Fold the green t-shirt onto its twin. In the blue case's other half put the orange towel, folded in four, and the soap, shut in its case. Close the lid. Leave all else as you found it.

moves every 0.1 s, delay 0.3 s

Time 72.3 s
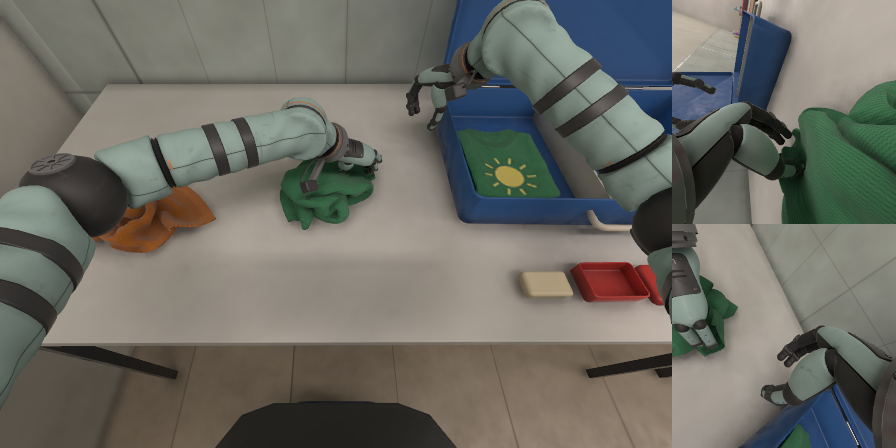C557 R535589369500600500449500586038t513514604i518564605m503565605e589565292 L506614359500591542400504491029t513482604i518441605m504439605e423564299 E500544

Lm500504500
Lt500496500i500505500m500504500
Lt500496500i500505500m500504500
Lt500496500i500505500m500504500
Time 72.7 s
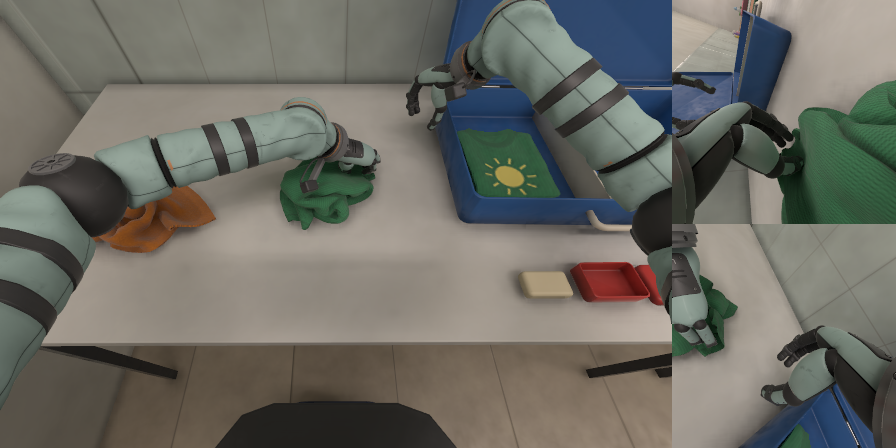C557 R535589369500600500449500586038t513514604i518564605m503565605e589565292 L506614359500591542400504491020t513478604i518446605m504444605e423564299 E500544

Lt500496500i500505500m500504500
Lt500496500i500505500m500504500
Lt499496500i500505500m500504500
Lt499496500i500506499m500505500
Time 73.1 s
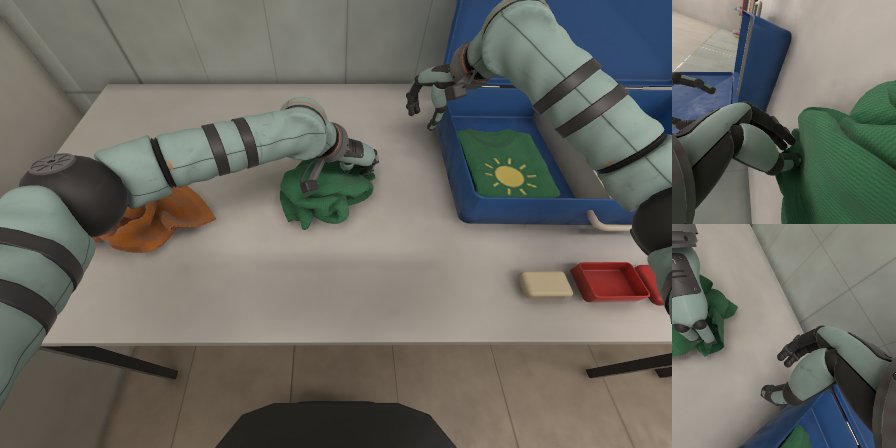C557 R535589369500600500449500586038t513514604i518564605m503565605e589565292 L506614359500591542400504491011t513474604i518452605m504449605e423564299 E500544

Lt500496500i500506499m500505500
Lt500495500i500505499m500505500
Lt500495500m500505500
Lt500495500i500503499m500505500
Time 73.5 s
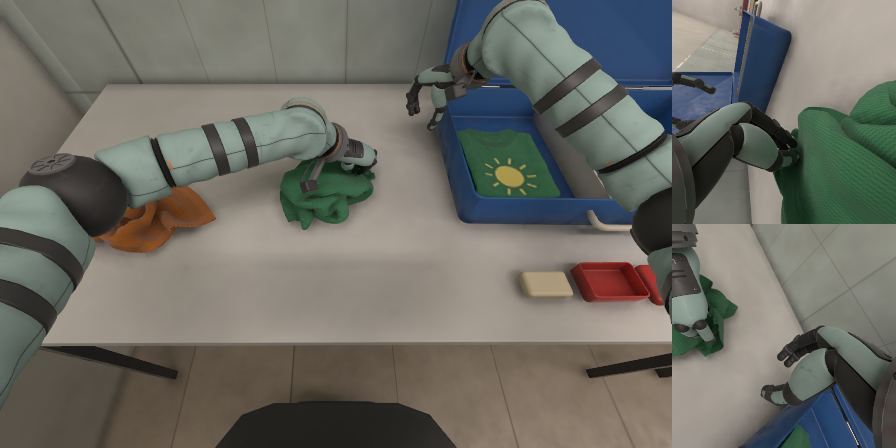C557 R535589369500600500449500586038t513514604i518564605m503565605e589565292 L506614359500591542400504491001t513469604i518458605m504454605e423564299 E500544

Lt500494500m500505500
Lt501493499
Lt501491498i499505498m500502499
Lt502480492i498513494m500506496
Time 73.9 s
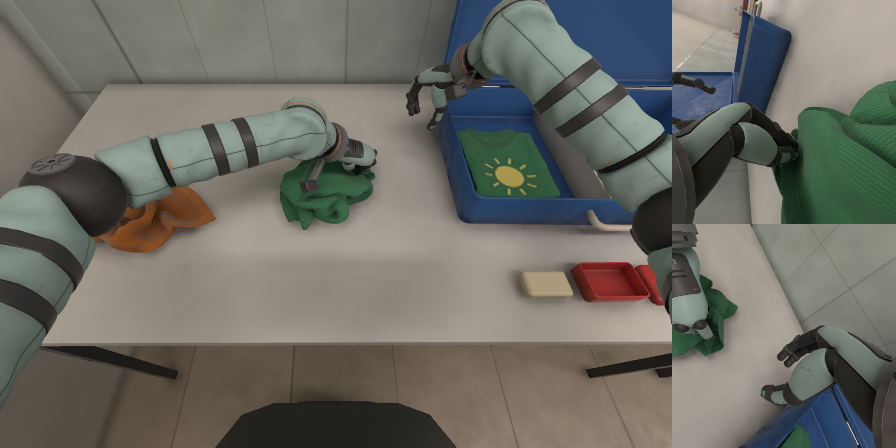C557 R535589369500600500449500586038t513514604i518564605m503565605e589565292 L506614359500591542400504491000t512467605i518459605m504459606e423564299 E500544

Lt504470485i496519490m501510494
Lt505467482i496522488m501511494
Lm502510494
Lt506472484
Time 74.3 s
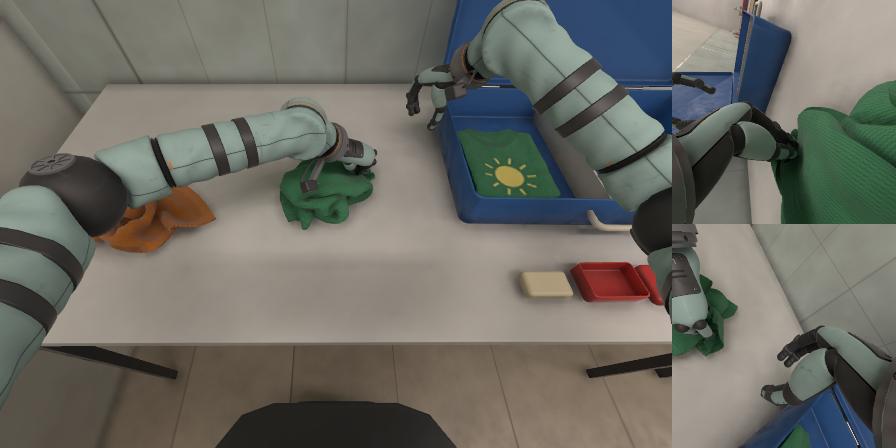C557 R535589369500600500449500586038t513514604i518564605m503565605e589565292 L506614359500591542400504491000t511464605i517459605m503461605e423564299 E500544

hold
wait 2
L500494498
L500490497
L500486495
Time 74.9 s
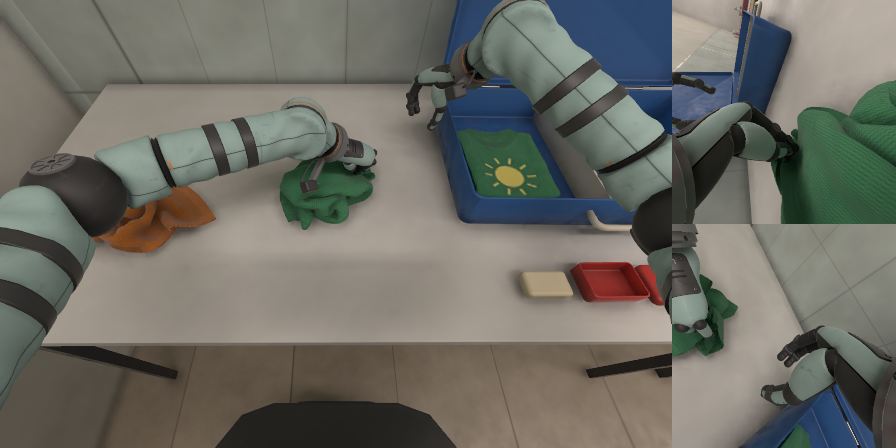C557 R535589369500600500449500586038t513514604i518564605m503565605e589565292 L506614359500591542400504491000t511460604i518464603m503461605e423564299 E500544

L501484493
L501484492
L500483491
L500483491
